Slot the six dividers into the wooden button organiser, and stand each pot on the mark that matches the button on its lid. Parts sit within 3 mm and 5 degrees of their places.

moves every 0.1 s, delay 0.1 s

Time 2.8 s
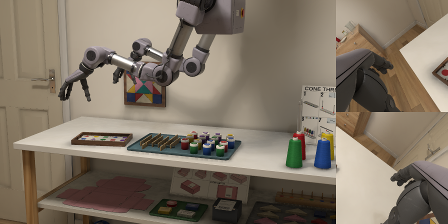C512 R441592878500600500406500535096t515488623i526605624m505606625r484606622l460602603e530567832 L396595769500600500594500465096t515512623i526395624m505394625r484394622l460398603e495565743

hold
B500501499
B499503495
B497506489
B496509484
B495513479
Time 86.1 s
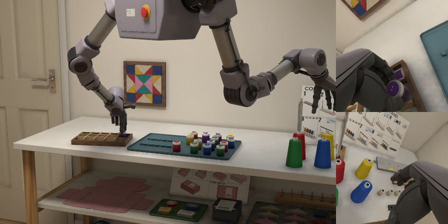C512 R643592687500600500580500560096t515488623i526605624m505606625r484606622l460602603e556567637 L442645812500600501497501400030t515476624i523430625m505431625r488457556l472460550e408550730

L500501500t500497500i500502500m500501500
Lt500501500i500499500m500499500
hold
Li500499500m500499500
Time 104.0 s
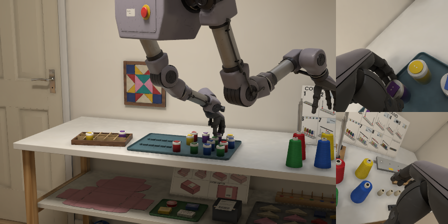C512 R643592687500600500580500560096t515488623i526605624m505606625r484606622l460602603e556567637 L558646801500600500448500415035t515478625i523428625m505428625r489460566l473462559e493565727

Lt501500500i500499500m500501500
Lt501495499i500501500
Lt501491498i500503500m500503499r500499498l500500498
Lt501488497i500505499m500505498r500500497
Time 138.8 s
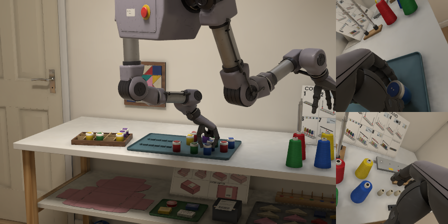C512 R643592687500600500580500560096t515488623i526605624m505606625r484606622l460602603e556567637 L541646755500600500401500490032t515479624i522430626m505432626r489460566l473462559e463574699

Lt500495499i500502499m500502499
Lt501490498i500504499m500503498r500500497l500500498
Lt501487498i500505499m500505498
L500498500t501488498r500500497l500500498
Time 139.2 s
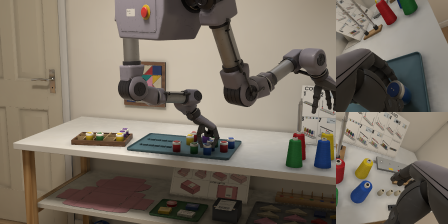C512 R643592687500600500580500560096t515488623i526605624m505606625r484606622l460602603e556567637 L541646755500600500401500490031t515478624i522431625m505432625r489460564l473462558e463574699

L500487500t501488498i499507499m500506498r500500497l500500498
L500475500l500500498
L500467500500499500500r500500497l500500498
L498464501500497500500
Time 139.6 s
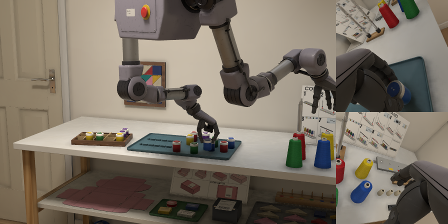C512 R643592687500600500580500560096t515488623i526605624m505606625r484606622l460602603e556567637 L541638755500600501401500490030t515477624i522431626m505433625r489460561l473462556e462574698

L489472505499494500500r500499497l500500498
L478482509499490500500
L466492515500486500500
L457498518500483500500r500499498l500499498
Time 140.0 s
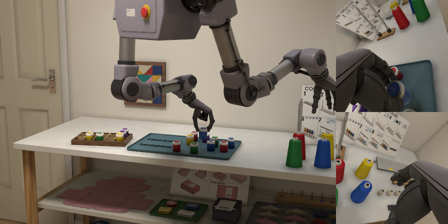C512 R643592688500600500580500560096t515488623i526605624m505606625r484606622l460602603e557567637 L534627758500600500403500478030t515477624i522431626m505433625r488459558l473462554e457573696

L452500520500481500500
L451500520500481500500
L451500520500481501500
L451500521500481501500r500499500l500499499
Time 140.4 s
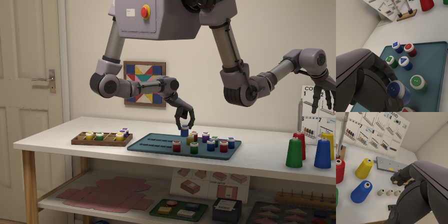C512 R643592687500600500580500560096t515488623i526605624m505606625r484606622l460602603e557567637 L513627766500600500413500451030t515477624i522431626m505433625r488458556l473461552e436570700

L451500521501481500500
L452500520501482500500
L452501519500481500500
L452501520500481500500
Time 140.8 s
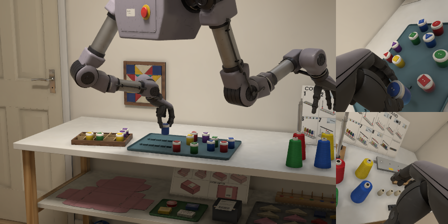C512 R644592687500600500580500560096t515488623i526605624m505606625r484606622l460602603e557567637 L492627775500600500430500429030t515477624i522431626m505433625r488457556l472460551e416560707

L452500520500481500500
L451500521500480500500
L451500521501480500500
L451501520501481500500
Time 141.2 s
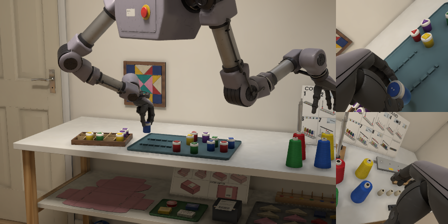C512 R643592688500600500580500560096t515488623i526605624m505606625r484606622l460602603e557567637 L470627785500600500453500412030t515477624i522431626m505433625r488457556l472460551e400546717

L451501520500481500500
L451500521500480500500
L452499520500480500500
L452500520500481500500
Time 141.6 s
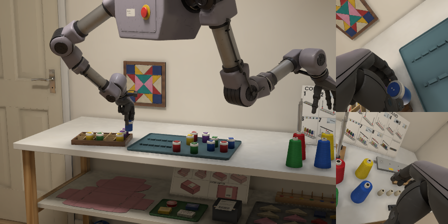C512 R644592687500600500580500560096t515488623i526605624m505606625r484606622l460602603e556567637 L449627794500600500481500402030t515477624i522431626m505433625r488457556l472460551e392531729

L456500519500483500500
L461501516500484501500
L474507511500488501500
L485513506500492500500
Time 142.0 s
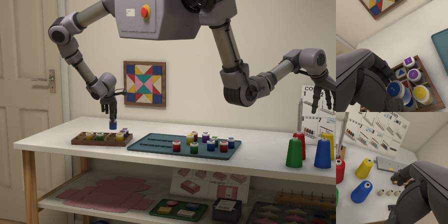C512 R643592688500600500580500560096t515488623i526605624m505606625r484606622l460602603e556567637 L430628801500600500505500400030t515477624i522431626m505433625r488457556l472460551e390521738

L494510502
hold
hold
hold
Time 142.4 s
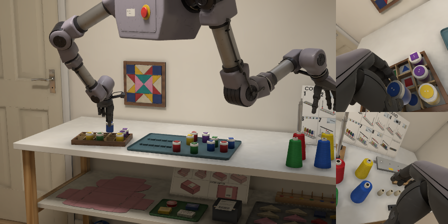C512 R643592687500600500580500560096t515488623i526605624m505606625r484606622l460602603e556567637 L428631802500600500510500401030t515477624i522431626m505433625r488457556l472460551e391525735

hold
hold
L499510500
L498520500
L499525499
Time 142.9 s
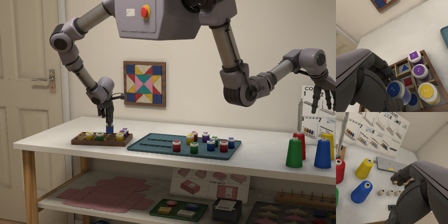C512 R643592688500600500580500560096t515488623i526605624m505606625r484606622l460602603e556567637 L428634803500600500510500400030t515477624i522431626m505433625r488457556l472460551e392528733

L500525500
L500520500
L500514499
L500507500
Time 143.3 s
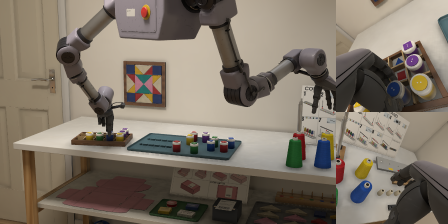C512 R644592687500600500580500560096t515488623i526605624m505606625r484606622l460602603e556567637 L428644802500600500510500400030t515477624i522431626m505433625r488457556l472460551e398540726

hold
L500500500t502488498i499507498m500505499
hold
Lt502491498i500505499m500504499
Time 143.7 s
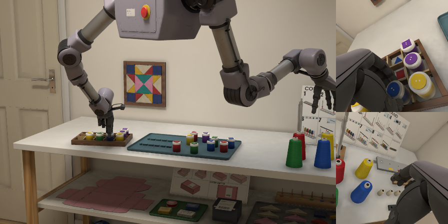C512 R643592687500600500580500560096t515488623i526605624m505606625r484606622l460602603e556567637 L428645802500600500510500400030t515478624i522432626m505433626r488457556l472460551e399542726

Lt500497500i500502500m500501500
Lt499500500i500499500m500499500
hold
Lt500500499i500499500m500499500
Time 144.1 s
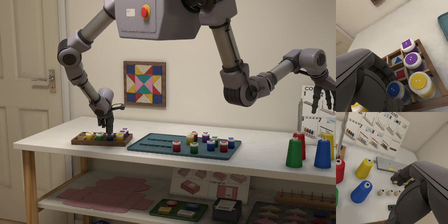C512 R643592687500600500580500560096t515488623i526605624m505606625r484606622l460602603e556567637 L428645802500600500510500400033t514479625i522430626m505432626r488457556l472460551e399542726

Lt500501500i500499500m500499500
Lt501503500i500497500m500497499
Lt501506500i501493500m500492499r500501503l500501502
Lt501504500r500501505l500502505
Lt500501500i500497500m500496500r500501505l501502506
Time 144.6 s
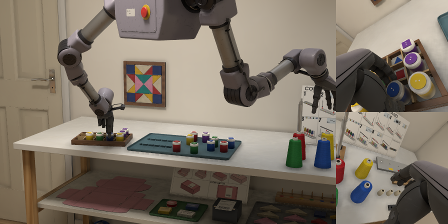C512 R643592687500600500580500560096t515488623i526605624m505606625r484606622l460602603e556567637 L428645802500600500510500400043t515483624i523425626m505426625r488458558l472461552e399542726

L500498500r500501505l500501505
L500488500r500501505l500500504
L501479500t500499500r500501504l500500502
L506477498500505500500
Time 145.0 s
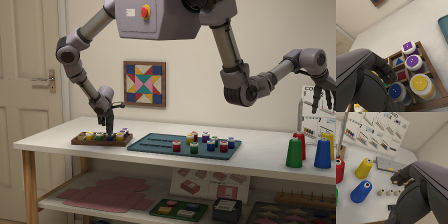C512 R644592687500600500580500560096t515488623i526605624m505606625r484606622l460602603e556567637 L428641802500600500510500400044t515483624i523423626m505424625r489459564l473462559e397540727

L515480493500510500500
L526487488500514500500
L534494485500516500500
L538498484500517500500
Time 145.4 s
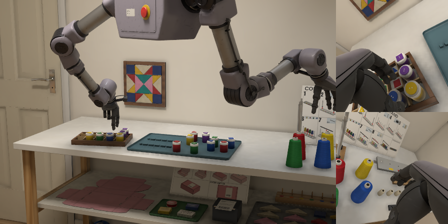C512 R643592688500600500580500560096t515488623i526605624m505606625r484606622l460602603e556567637 L436634798500600500494500400044t515483624i523423626m505424625r489460566l473462559e393531730

L540499484500518500500
L539500484500518500500
L538500484499518499500
L538500483499517499500
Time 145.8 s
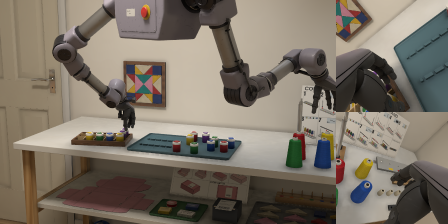C512 R644592687500600500580500560096t515488623i526605624m505606625r484606622l460602603e556567637 L453634791499600501467500406044t515483624i523423626m505424625r489460566l473462559e395538724

L538500483500517500500
L539501483500518500500
L538500484500518500500
L538500484500518500500
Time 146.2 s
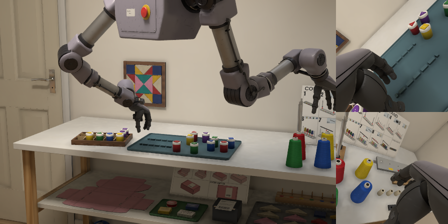C512 R643592687500600500580500560096t515488623i526605624m505606625r484606622l460602603e556567637 L470634784500600500443500418044t515483624i523423626m505424625r489460566l473462559e401547717

L538500484500518500500
L539500484500518500500
L537499484500518500500
L537500484499518500500
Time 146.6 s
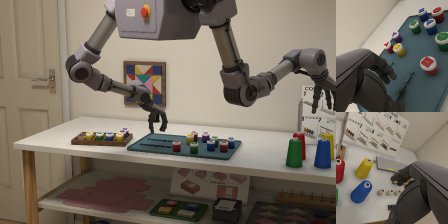C512 R643592687500600500580500560096t515488623i526605624m505606625r484606622l460602603e556567637 L487634776500600501423500436044t515483624i523423626m505424625r489460566l473462559e410556711

L537500484499517500500
L536502485500517500500
L530505487500515500500
L519511492500511500500
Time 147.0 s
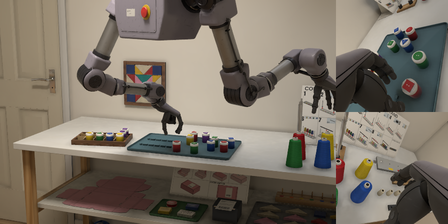C512 R644592687500600500580500560096t515488623i526605624m505606625r484606622l460602603e556567637 L504634769500600500409500458044t515483624i523423626m505424625r489460566l473462559e422564708

L509516496500507500500
L503511498500504500500
hold
hold
